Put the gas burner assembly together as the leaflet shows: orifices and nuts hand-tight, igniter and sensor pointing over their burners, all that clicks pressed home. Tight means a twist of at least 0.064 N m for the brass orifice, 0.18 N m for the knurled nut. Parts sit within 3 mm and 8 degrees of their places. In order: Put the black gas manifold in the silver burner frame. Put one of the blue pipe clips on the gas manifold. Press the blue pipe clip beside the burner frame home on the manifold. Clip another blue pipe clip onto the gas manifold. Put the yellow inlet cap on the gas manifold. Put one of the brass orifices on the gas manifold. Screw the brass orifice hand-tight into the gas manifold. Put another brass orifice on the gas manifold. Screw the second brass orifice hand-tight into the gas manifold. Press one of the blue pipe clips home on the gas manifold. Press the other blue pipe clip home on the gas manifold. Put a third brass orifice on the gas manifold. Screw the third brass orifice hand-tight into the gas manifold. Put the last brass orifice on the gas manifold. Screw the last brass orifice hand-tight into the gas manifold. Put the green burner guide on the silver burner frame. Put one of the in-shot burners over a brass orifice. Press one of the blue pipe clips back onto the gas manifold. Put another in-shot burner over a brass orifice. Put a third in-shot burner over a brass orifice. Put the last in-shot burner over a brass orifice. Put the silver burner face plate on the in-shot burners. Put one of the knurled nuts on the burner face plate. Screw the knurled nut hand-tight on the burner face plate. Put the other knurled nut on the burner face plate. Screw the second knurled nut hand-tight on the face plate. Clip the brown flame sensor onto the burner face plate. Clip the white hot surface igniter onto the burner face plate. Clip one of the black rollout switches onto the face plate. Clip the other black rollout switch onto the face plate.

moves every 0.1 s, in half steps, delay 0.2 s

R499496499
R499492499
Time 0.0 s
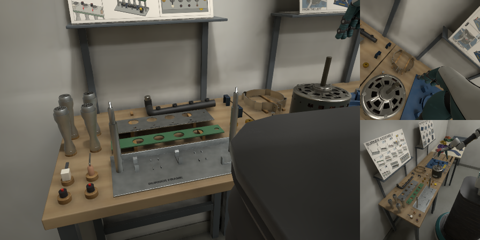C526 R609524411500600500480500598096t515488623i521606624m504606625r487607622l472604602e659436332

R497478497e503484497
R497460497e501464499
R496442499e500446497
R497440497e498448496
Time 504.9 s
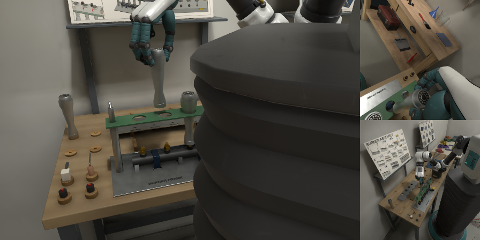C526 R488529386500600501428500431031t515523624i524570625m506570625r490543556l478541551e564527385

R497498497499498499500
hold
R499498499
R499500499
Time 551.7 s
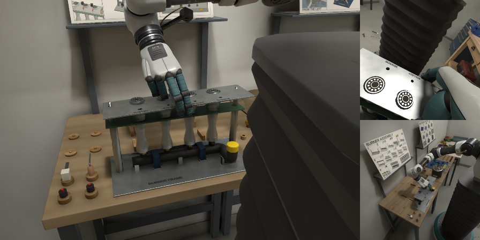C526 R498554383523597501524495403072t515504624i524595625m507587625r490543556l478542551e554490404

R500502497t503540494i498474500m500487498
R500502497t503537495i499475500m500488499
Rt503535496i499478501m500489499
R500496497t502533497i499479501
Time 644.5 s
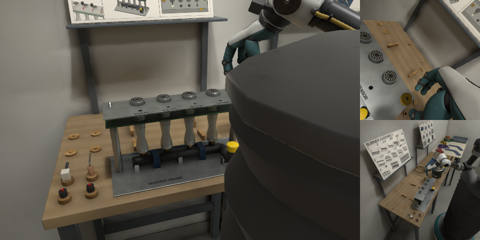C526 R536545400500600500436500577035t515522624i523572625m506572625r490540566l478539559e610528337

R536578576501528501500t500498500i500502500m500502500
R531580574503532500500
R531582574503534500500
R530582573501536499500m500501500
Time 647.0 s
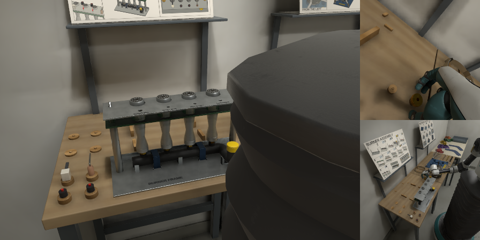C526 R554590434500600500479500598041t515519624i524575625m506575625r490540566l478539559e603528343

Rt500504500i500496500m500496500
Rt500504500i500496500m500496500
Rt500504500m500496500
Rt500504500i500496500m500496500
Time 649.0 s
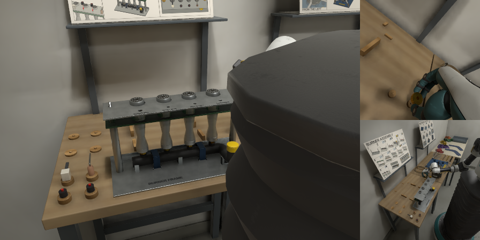C526 R552582432500600500479500598019t515531624i524565625m506563625r490540559l479540554e606528343

R441400446499502499500t501512497m500494498r499501499
R442402448499502499500i499492498
R444404449r500501499
R448408453t501513496r500502499
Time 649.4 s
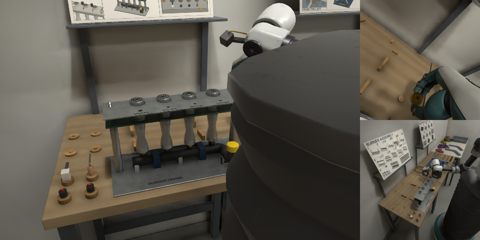C526 R541561421500600501481499598018t515531624i524565625m506563625r490542557l478541551e600531339

R457420461499502499500
R468438472
R481464485t501512497m500496499
Rt501508498i499495498m500497499
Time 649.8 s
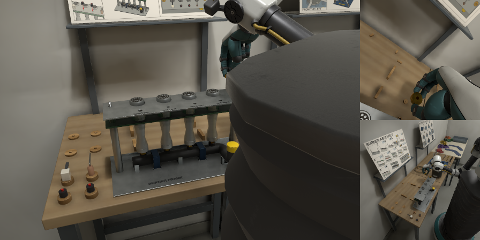C526 R533546413500600501481499598018t515531624i524565625m506563625r490543556l478541551e584534335

hold
hold
hold
B500500504
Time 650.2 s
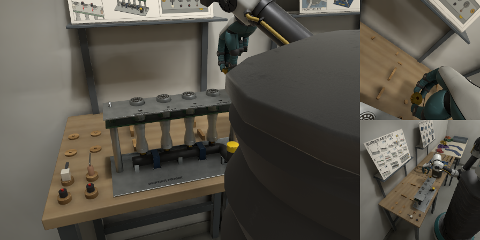C526 R531542412501600500482500598018t515531624i524565625m506563625r490543556l478541551e578534334

B500500515
B500500528
B500500542
B500500553
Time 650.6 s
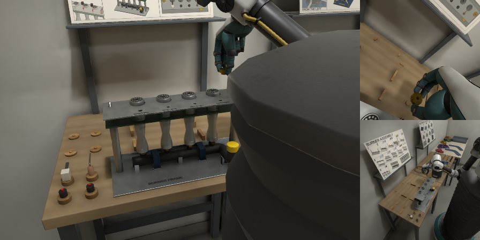C526 R527542411501600500479500598018t515531624i524565625m506563625r490543556l478541551e577534335

B500500564
B500500571
B500500576
B500500578
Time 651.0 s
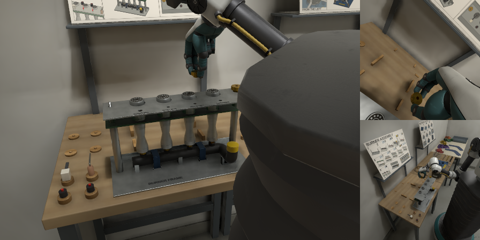C526 R507542405501600500464500593018t515531624i524565625m506563625r490543556l478541551e570534338

B500500579
B500500576
B500500571
R500496497 B500500563
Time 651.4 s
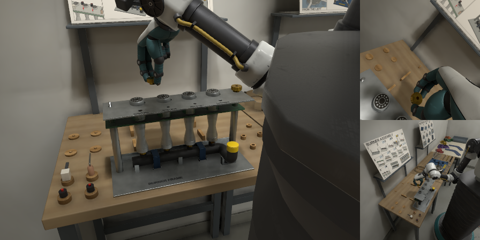C526 R480542392501600500444500583018t515531624i524565625m506563625r490543556l478541551e557534340

B500500553
B500500541
B500500528
R500496497499500501500 B500500514
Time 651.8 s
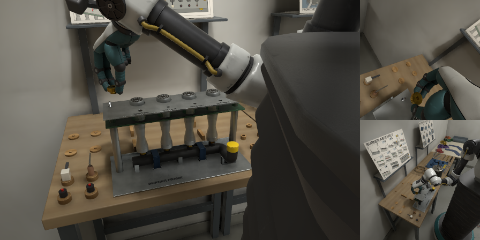C526 R463542378501600500430500572018t515531624i524565625m506563625r490543556l478541551e546534340

hold
hold
R510500504 B500500500
R519506509501502501500
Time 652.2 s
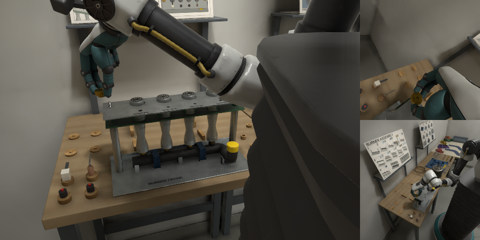C526 R459542375500600500428500569018t515531624i524565625m506563625r490543556l478541551e543534340

R519512509
R509512503
R501508499t502508498
hold
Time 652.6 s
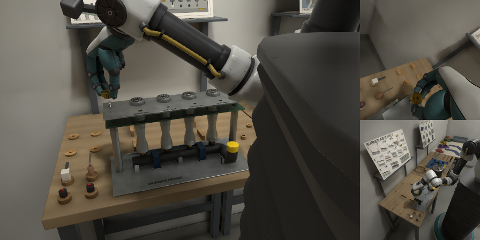C526 R462544376499600500428499570018t515531624i524565625m506563625r490543556l478541551e547534343

hold
hold
hold
R501498499
R503500500
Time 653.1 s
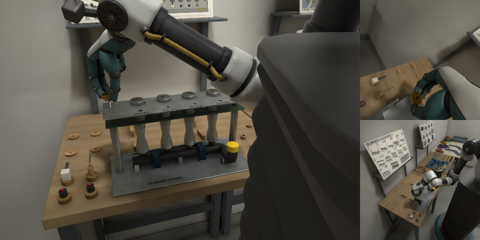C526 R461545376500600500428499570018t516530624i524565625m506563625r490543556l478541551e548534343

R503502500
R501504499
R500504497
R500504497
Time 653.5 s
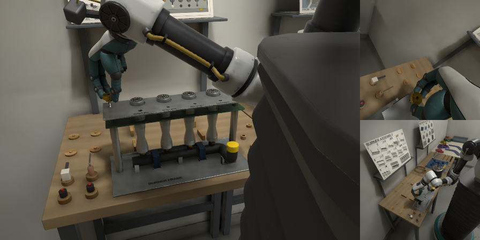C526 R462545377499600500428499570018t516530624i524565625m506563625r490543556l478541551e549534343

R500504497
R500504497
R500504497
R500502497
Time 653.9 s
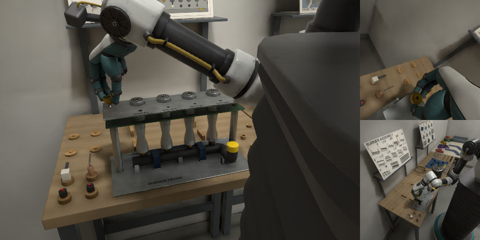C526 R462547376500600500428499570018t516530624i524565625m506563625r490543556l478541551e549534343

R500502497
hold
R500498497
hold
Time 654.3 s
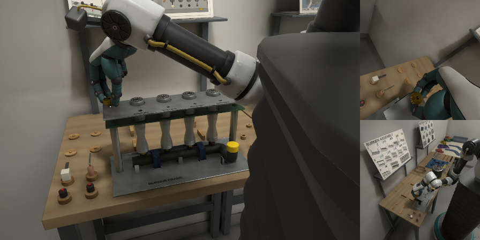C526 R462548377499600500428499570018t516531624i524566625m506563625r490543556l478541551e550534343

hold
R497496497500506500500t500510497i498493498m500496498
R496494496499518499500
R496494496499546499500t500511497
R497496497500572500500t502512497i499493498m500495498
R497496497503588500500t503514496i499492498m500494498
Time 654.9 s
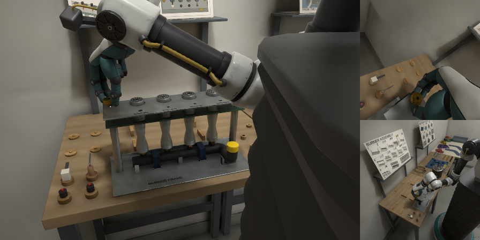C526 R462547376500600500434500575018t514531624i523565625m506563625r490543556l478541551e548535341

R497496497503590500500t503516495i499491498
R497496497501592499500t504517495m499493498
R497496500500586500500t503513496i499493498m499495498
R497496500500556500500t501504499i500498499m500498499
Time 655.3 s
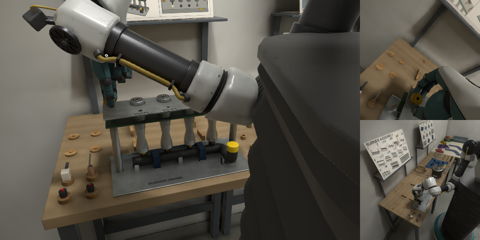C526 R462548376500600500484500599018t514531624i523564625m506563625r490543556l478541551e536534330

R497496500500516500500t500499500i500501500m501502500
R499496499500458500500t501497500i500504500m501504500
R500496500500410500500t501498500
R503496500501384501500i500501500
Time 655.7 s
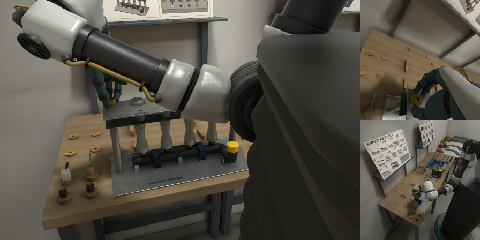C526 R461548376500600500515500599020t513529624i524565625m506563625r490543556l478541551e527531329

R504496498501378501500i500499500
R503496497501380501500
R500496497500380500500t500499500m500501500
R499496499500384500500i500501500r500499502l500499504
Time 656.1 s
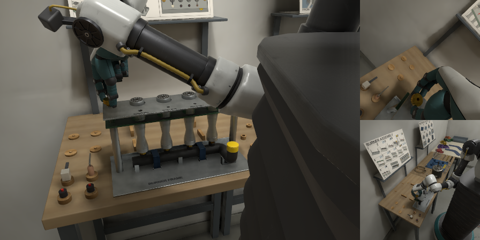C526 R461548376500600500442500581025t514527624i524567625m507566625r490543556l478541551e542535335

R500496497499386501500t501499500m500502500r500498506l500499503
R501496496497388500500t501499500r500499504l501498506
R501496496497392500500i500501501m500501501r500498506l501499504
R500496497497394500500r500499505l501499504
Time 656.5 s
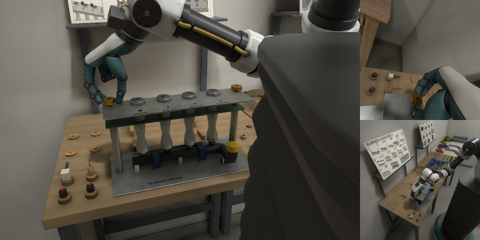C526 R461547377500600501402500517027t514526624i524567625m507568625r490542560l478540554e559528363

R500498497497396500500r500498503l500500502
R497496497497396500500r500500502
R497496497497394500500
R497494500497392500500
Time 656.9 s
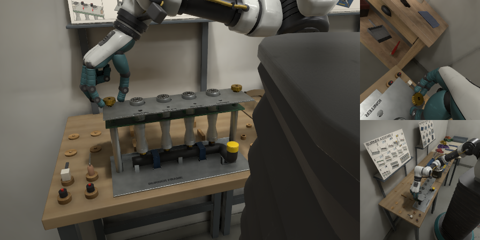C526 R462548376501600501414501449028t515525624i524568626m507568626r490540565l479539559e561510388

R499496499499386499500
R499496499499382499500t500503500i500495500m500496500
R498496496499414499500t500505500i500494500m500494500
R500494497499462499500i500493499
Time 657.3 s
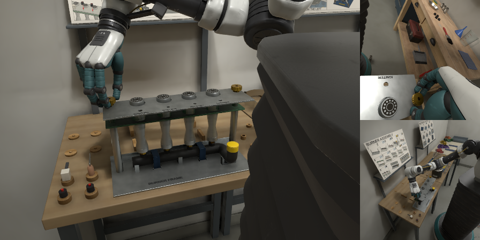C526 R461548377500600501469501405027t515525624i524568626m507568626r490540566l478539559e545511387

R503496497501528499500t500501500i500498499m500499499
R506498500501580499500t501508498i499495498m499497498r500500499l500500499
R506498500500608500500t501515495i499492497m499494497r500500497l501500497
R503496500499612501500t502518494i498491497m499492497
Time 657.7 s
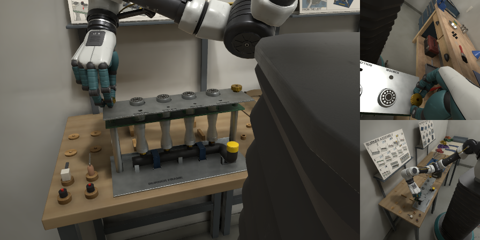C526 R461548376500600501482501402021t515527625i524564625m507564625r490540566l478539559e535513382

R500496497500610503500m500491497r500500497l501501497
R498496496501608501500t503514496i498490498r500500497
R498496496501608501500i499490497l500500498
R500496497500606500500r500500497l500500498
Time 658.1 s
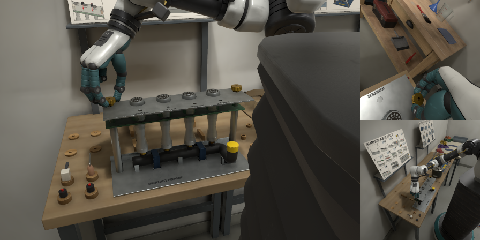C526 R461548377501600500421501439017t514531623i524563625m506564625r490540562l479540556e556508390

R500496497501608501500t503515495l500500498
R499496499501610501500r500501497l500501498
R500496497501614501500
R500496497501616499500
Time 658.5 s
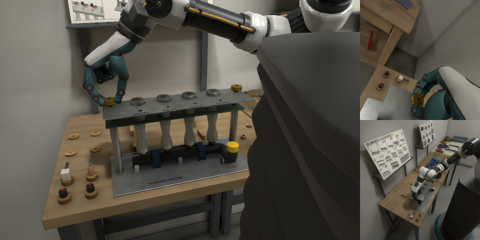C526 R461548376501600500400500495017t515530624i525563625m506563625r490540559l479540553e563519378

R500496497501618499500m500493497r499501499l500501499
R500496497501620499500
R500496497501622499500
R500496497501624499500r500501499l500500499
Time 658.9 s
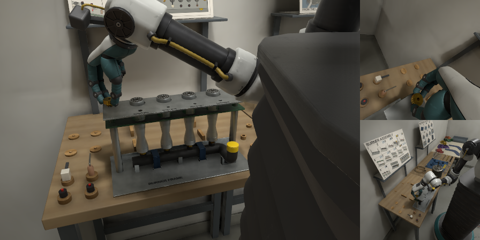C526 R461548376500600499431500572017t515530624i525562625m507563625r490541557l478541552e550534345

R500496497501622499500
R500496497503594497500t501507498i499496499m500497499
Rt500499500i500501500m500501500r500499501l500500501
R501496499t500498500i500503500m500502500
